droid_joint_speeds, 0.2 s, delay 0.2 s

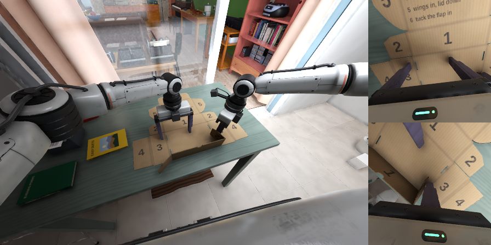R joints 102 53 -119 105 99 -62 6, 444 -238 825, 0 16 -99, 65 -75 -12, 0. L joints 87 -5 -103 56 99 -79 65, 500 -51 815, -6 -1 -100, 9 -100 0, 128. Torso joints 329. Base. Head -12 49. Camera 144 -16 1296, 65 -14 -75, -21 -98 0

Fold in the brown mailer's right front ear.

[0.17, 0.05, -0.17, -0.33, 0.01, -0.18, 0.22, 1.00, 0.02, 0.00, 0.01, 0.00, 0.01, -0.02, 0.00, 0.00, -0.013, 0.000, 0.000, 0.00, 0.00, 0.00]
